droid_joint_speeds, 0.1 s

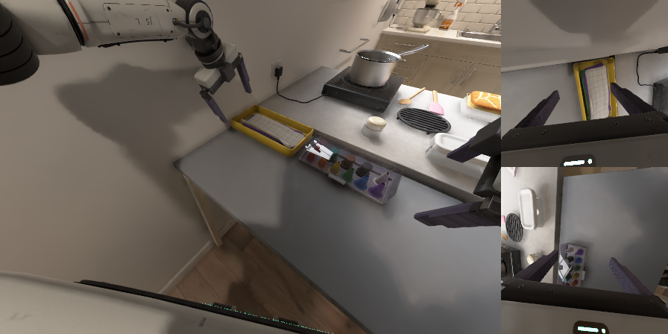R joints 129 64 -99 135 -85 101 9, 375 -291 185, 36 -22 -90, -78 46 -43, 126. L joints 114 25 -117 65 -67 60 -86, 678 159 141, 39 -19 -90, 77 -46 44, 128. Torso joints 338. Base. Head 10 48. Camera 148 14 425, 66 12 -74, 17 -98 0

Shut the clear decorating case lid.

done
